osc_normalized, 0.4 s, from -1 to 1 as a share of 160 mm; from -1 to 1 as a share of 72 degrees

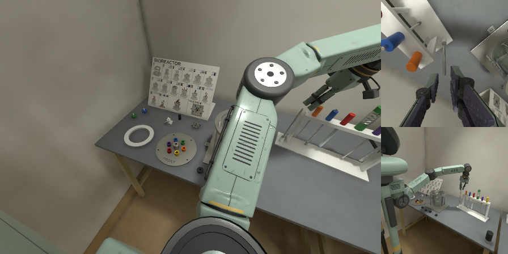R 819 -239 1039, 22 21 -95, -69 73 0, 19. Base. Head 22 45. Camera 232 30 1351, 66 26 -70, 37 -93 0

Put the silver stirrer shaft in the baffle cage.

[0.040, 0.039, -0.171, -0.004, -0.009, -0.007, 0.68, 0.000, 0.000, 0.000, 0.000, 0.000]
